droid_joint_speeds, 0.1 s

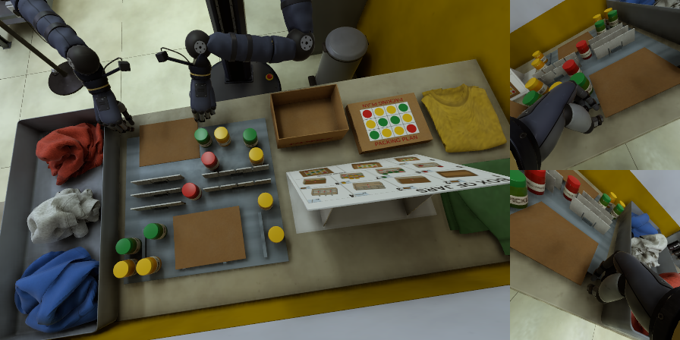R joints 61 71 -79 114 48 -50 50, 514 -302 37, 0 4 -100, 99 11 0, 0, tips 16 36 124, 16 58 124, 6 43 73, -10 40 65, -21 40 58. L joints 47 11 -69 107 14 -92 86, 487 -71 36, 3 -25 -97, -99 -12 0, 3, tips 15 -34 124, 16 -60 125, 6 -44 75, -10 -40 66, -21 -39 59. Torso joints 635. Base. Camera 889 155 733, -28 -5 -96, 2 100 -6

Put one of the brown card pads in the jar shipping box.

[-0.01, -0.01, 0.00, -0.01, -0.01, 0.01, 0.01, 0.96, 0.000, 0.000, 0.000, 0.000, 0.000, 0.000, 0.000, 0.000, 0.000, 0.000, 0.000, 0.000, 0.000, 0.000, 0.000, 0.00, 0.00, 0.00, -0.01, 0.00, 0.00, 0.00, 0.97, 0.000, 0.000, 0.000, 0.000, 0.000, 0.000, 0.000, 0.000, 0.000, 0.000, 0.000, 0.000, 0.000, 0.000, 0.000, -0.001, 0.000, 0.000, 0.00]
